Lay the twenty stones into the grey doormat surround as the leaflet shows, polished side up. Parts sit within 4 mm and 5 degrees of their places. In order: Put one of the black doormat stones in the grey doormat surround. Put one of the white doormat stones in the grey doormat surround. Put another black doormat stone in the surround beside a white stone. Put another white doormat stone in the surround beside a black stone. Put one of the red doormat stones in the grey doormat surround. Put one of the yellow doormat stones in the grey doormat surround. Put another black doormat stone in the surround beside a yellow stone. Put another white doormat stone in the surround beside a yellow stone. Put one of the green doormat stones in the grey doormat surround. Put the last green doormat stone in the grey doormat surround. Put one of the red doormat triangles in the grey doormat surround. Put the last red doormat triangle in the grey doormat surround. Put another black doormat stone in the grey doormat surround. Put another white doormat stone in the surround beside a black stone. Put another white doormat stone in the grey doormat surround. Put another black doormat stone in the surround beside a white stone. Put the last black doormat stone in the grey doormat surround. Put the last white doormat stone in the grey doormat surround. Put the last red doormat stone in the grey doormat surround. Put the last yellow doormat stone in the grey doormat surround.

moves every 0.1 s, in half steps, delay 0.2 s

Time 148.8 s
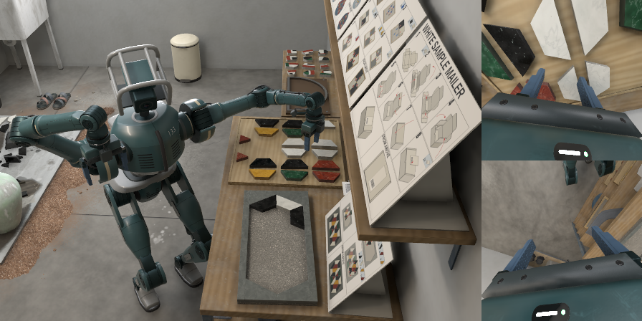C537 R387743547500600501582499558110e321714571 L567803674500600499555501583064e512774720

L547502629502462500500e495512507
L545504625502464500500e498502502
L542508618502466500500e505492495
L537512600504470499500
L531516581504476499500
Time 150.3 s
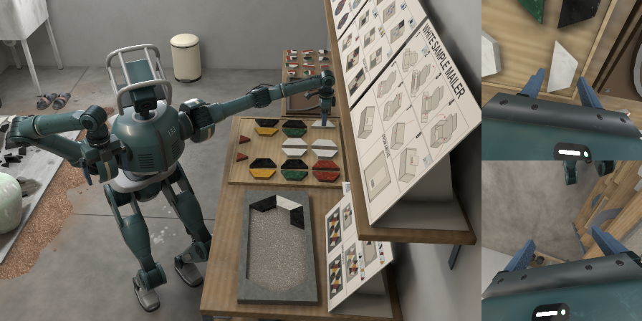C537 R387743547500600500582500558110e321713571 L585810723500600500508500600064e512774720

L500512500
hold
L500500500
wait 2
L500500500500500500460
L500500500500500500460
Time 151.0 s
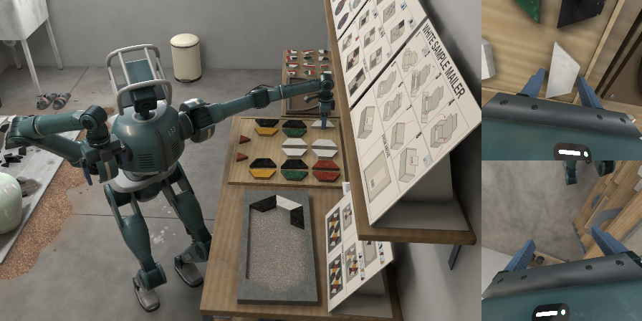C537 R387743547500600500582500558110e321713571 L585814723501600499508501600064e511776721

L500500500500500500460
L500500500500500500460
L500500500500500500490
L500500500500500500490
L500492500500500500490
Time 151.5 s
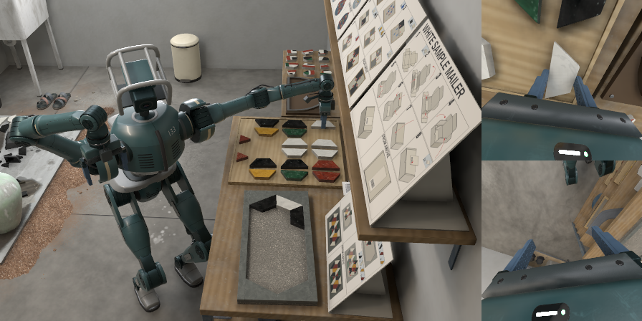C537 R387743547500600500582500558110e321713571 L585814723501600499508501600049e511776721

L500476500
L497464490500504500500
L489460475500508500500
L478464455500512500500
L465474434500518500500
L454484413500526500500e484526516
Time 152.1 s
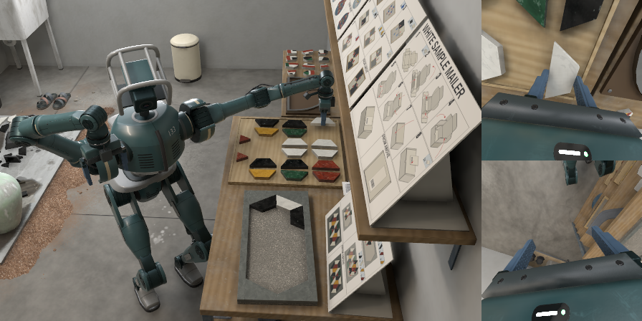C537 R387743547500600500582500558110e321713571 L583806719501600499512501599049e511775721

L443490392500532500500
L438494381498534502500
L436500379498534502500
L436500379498536502500
L436500379498536502500
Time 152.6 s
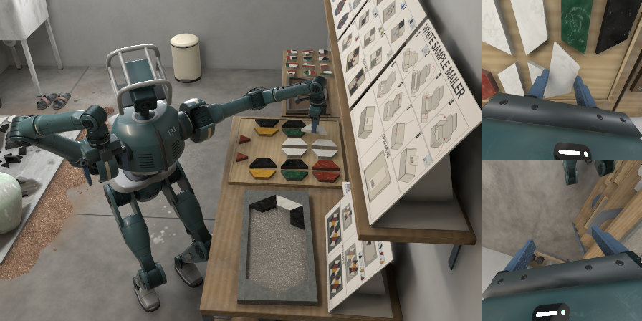C537 R387743547500600500582500558110e321713571 L569803693501600500538500593049e508780725

L437500377498536502500
L437500377498536500500
L436500379498536500500
L436500379498534502500
L435500377500534502500
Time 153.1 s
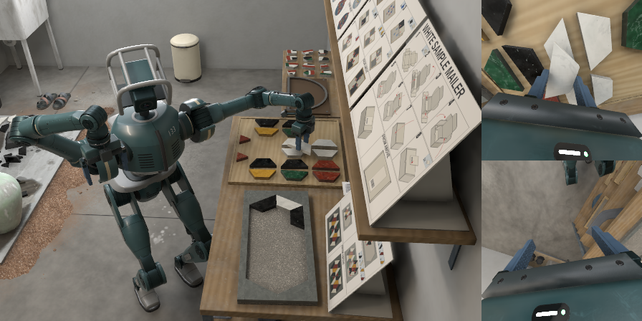C537 R387743547500600500582500558110e321713571 L553803663501600499564500577049e511775721

L437500377500536502500
L437500377498536500500e532444421
L438500379498534500500
L436498379498534500500
L435500377498536502500
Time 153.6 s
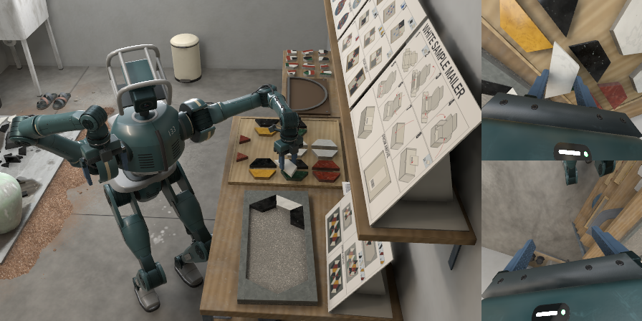C537 R387743547500600500582500558110e321713571 L534803628501600500587499549049e522759698

L437502377500536502500e507456386
L437502377500536500500
L440502381498534500500
L443508389498532502500
L451512404498528500500e481494402
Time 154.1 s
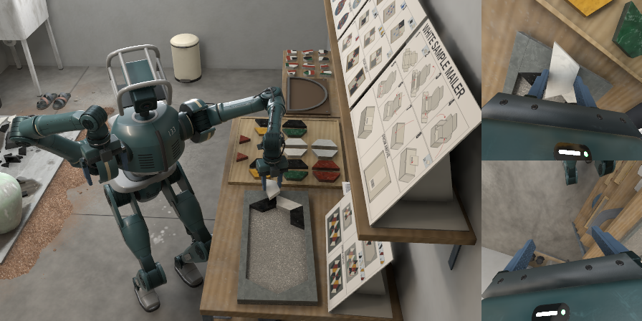C537 R387743547500600500582500558110e321714571 L517803595501600500598499517049e523749667

L459514423498522500500e480496422
L470516443498516500500e482500444
L483514464500510500500
L491510481
hold
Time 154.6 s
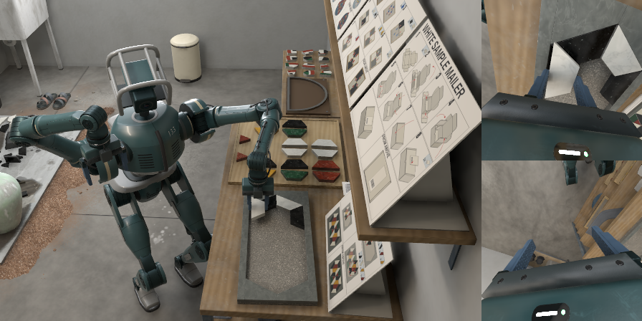C537 R387743547500600500582500558110e321714571 L506807574500600500600500496049e518749648

L500500500498500500500
L500498500
hold
hold
hold
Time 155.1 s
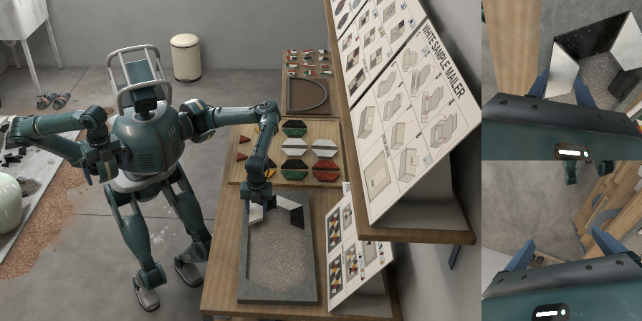C537 R387743547500600500582500558110e321714571 L505808573500600499600500495049e518750647

L502502498
L502506498
L500510498
L500508500
L500508500
L500508500
L498506502
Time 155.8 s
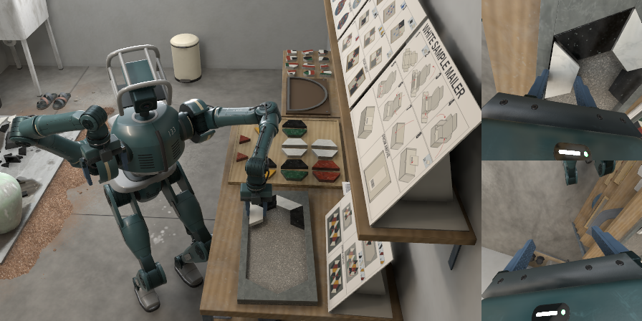C537 R387743547500600500582500558110e321714571 L505810572500600500600500495049e518750646

L497504506
L495504507
L497502504
L498500502
hold
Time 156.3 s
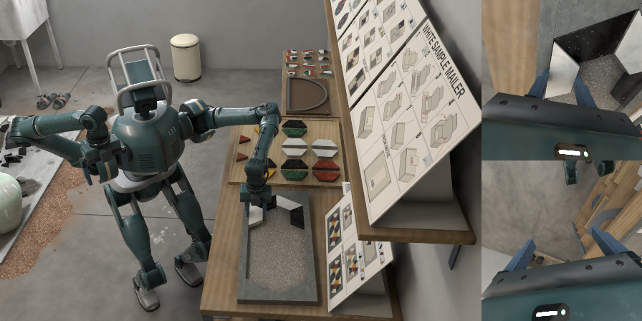C537 R387743547500600500582500558110e321714571 L504812573500600499600500495049e519751647

hold
L500500500500500500515
hold
hold
hold
hold
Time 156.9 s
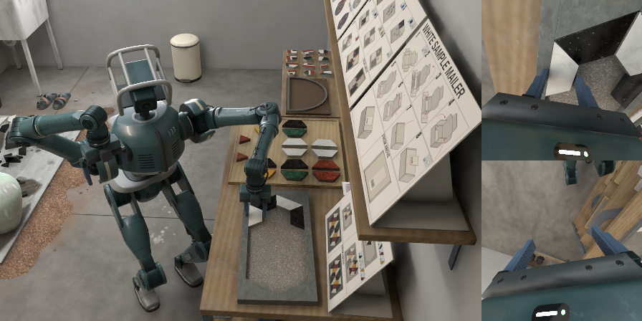C537 R387743547500600500582500558110e321714571 L504812573500600499600500495062e519751647

hold
L500494500
L500482500
L505472507500496500500
L513468520500490500500
L525470539500480500500
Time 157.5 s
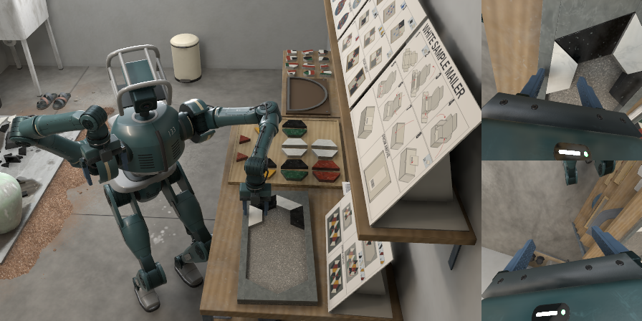C537 R387743547500600501582500558110e321714571 L505809574500600499600500496064e519750648

L540478557500470500500e514488563
L556486575500462500500e517494581
L572492589500454500500e518510592
L581496594500448500500e513514597
L585498594500448500500
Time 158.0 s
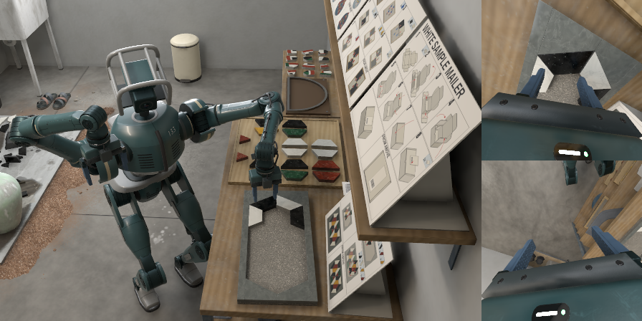C537 R387743547500600501582499558110e321714571 L515803588500600499598500522064e522748661

L587500591502448500500
L588502589502448500500
L590500587502448500500
L592500587502448500500e493518553
L592502585502448500500e492514545
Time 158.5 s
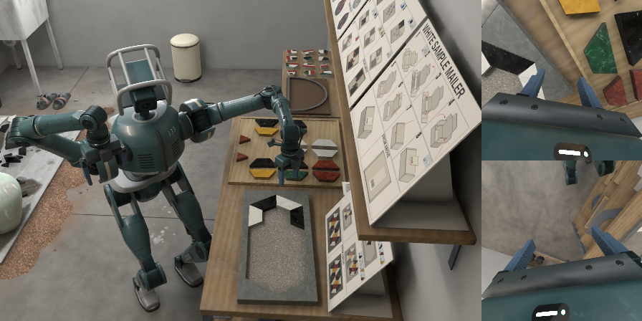C537 R387743547500600501582499558110e321714571 L542803616500600499571501570064e524756689

L594502584502448500500e494516533
L591506581502450500500e495516525
L587510575502452498500e498512514
L575512563500458498500e499508508
L561516548500468498500e500502500
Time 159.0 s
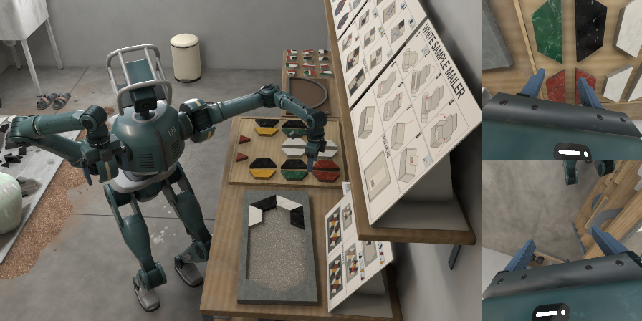C537 R387743547500600500582500558110e321713571 L567804639500600500530500595064e522760698

L543518535502478498500
L527516521502486500500
L513512510500492500500
L504506503
hold
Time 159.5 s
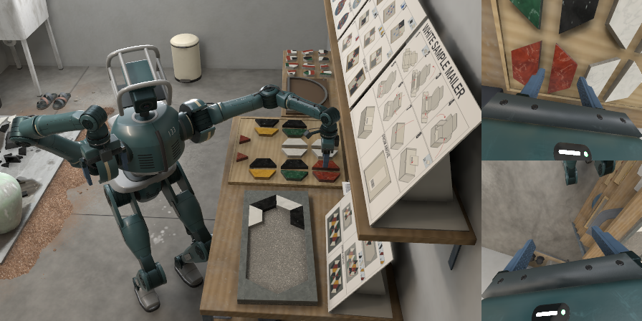C537 R387743547500600500582500558110e321714571 L578809647500600500510500599064e522761698

L500500500
hold
L502508500
L502524498
L502528498500502498500
L500520500
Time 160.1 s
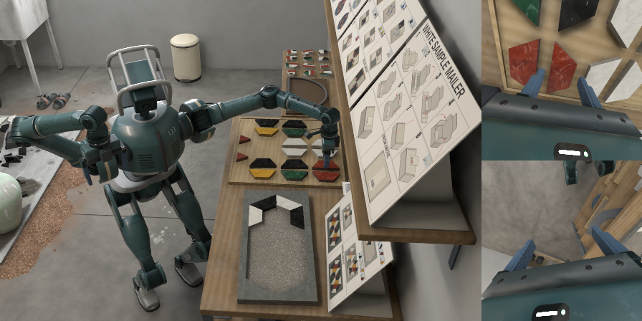C537 R387743547500600500582500558110e321714571 L578810647500600500510500600064e522761698

L500508500
hold
hold
hold
L500500500500500500460
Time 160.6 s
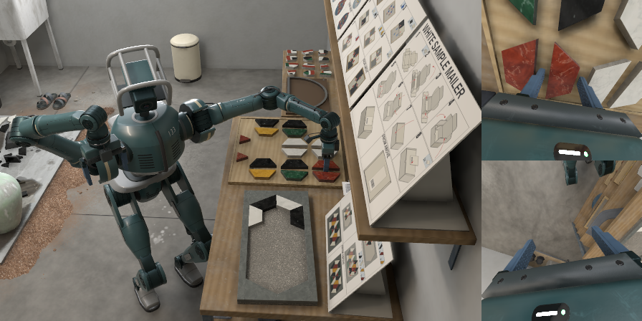C537 R387743547500600500582500558110e321714571 L578814647501600500511500599064e522762698

L500500500500500500460
L500500500500500500460
L500500500500500500460
L500500500500500500490
L500500500500500500490
L500492500500500500490
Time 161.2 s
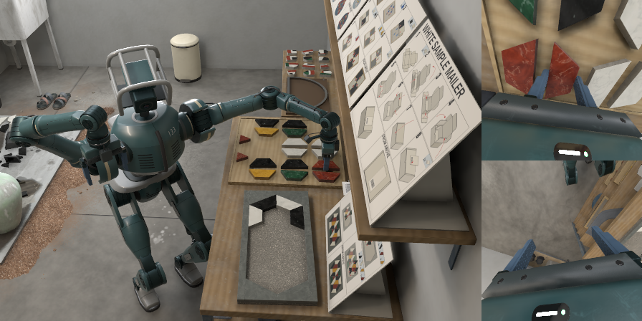C537 R387743547500600500582500558110e321714571 L578814647501600500511500599049e522762698

L500478500
L493464495
L480458487500504500500
L460462475500508500500
L442472461500510500500
L426482445500514502500
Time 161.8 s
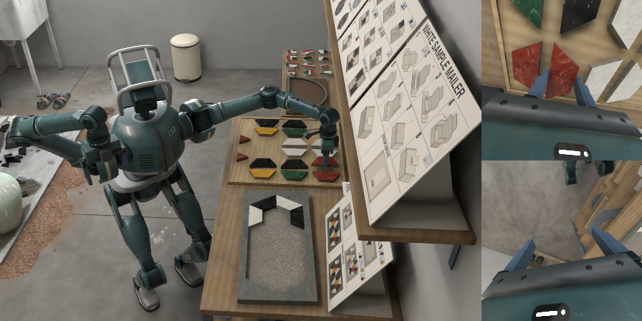C537 R387743547500600500582500558110e321714571 L575806645501600500513500599049e522761699

L414490431500516502500e501488492
L409496419500518500500e503480479
L412498411498518500500e507480465
L419500406498518502500e509474446
L424500401500518502500
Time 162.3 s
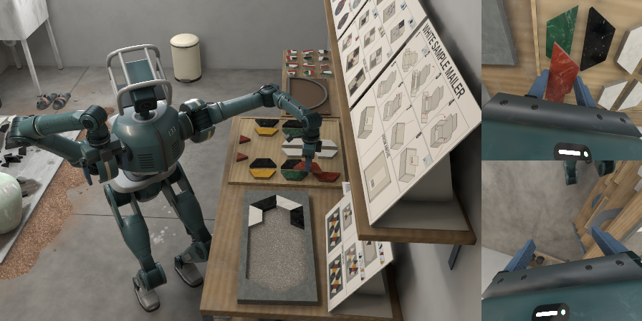C537 R387743547500600500582500558110e321714571 L553803628501600500527500596049e523757695

L432500396500520500500
L439502391498520500500
L447504392498518500500
L456506395500516500500e491482400
L468510407500514500500e486488411
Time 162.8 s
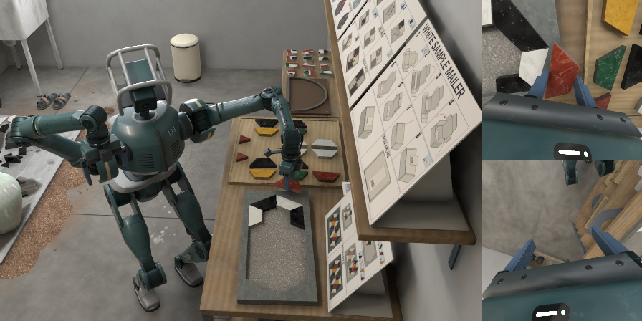C537 R387743547500600500582500558110e321714571 L534803600501600500544500590049e524751672

L478514426498512500500e487496431
L487516447498508500500
L492514467500506500500
L496510482
hold
